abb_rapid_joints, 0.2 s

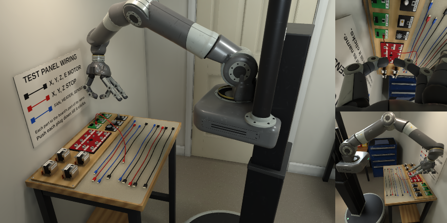R joints -19 58 -40 73 -104 -88 -19, 706 31 174, -9 27 -96, -97 -26 2, 10, tips 0 -18 158, 30 125 157, 0 16 160, -30 122 159. Torso joints 848. Base. Camera -155 898 694, 43 -78 -45, -88 -48 -1
MoveAbsJ [-18.8,57.5,-39.6,73.5,-104.3,-87.8,-19.0], vmax, fine, tool0;
g_MoveTo 10.3;
Set_thumb [0.0,-18.0,158.4];
Set_index [30.3,124.7,156.8];
Set_middle [0.0,15.5,159.8];
Set_ring [-30.3,122.1,159.4];
Set_torso [848.4];
Set_base [0.0,0.0,0.0];

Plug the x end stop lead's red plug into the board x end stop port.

MoveAbsJ [-16.2,62.9,-38.5,67.7,-102.8,-85.8,-17.9], vmax, fine, tool0;
g_MoveTo 10.7;
Set_thumb [0.0,-17.8,158.3];
Set_index [30.3,124.9,157.3];
Set_middle [0.0,15.6,159.7];
Set_ring [-30.3,125.1,156.6];
